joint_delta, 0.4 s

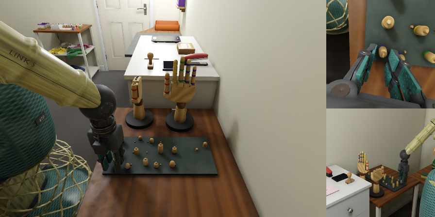R joints 159 21 17 133 -42 -39 144, 526 -186 47, 0 0 -100, 99 -16 0, 27. Torso joints 418. Base. Camera 674 -525 506, 2 81 -58, 100 -1 2

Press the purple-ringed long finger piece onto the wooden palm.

R497498498502496506505500 T501 B500500500
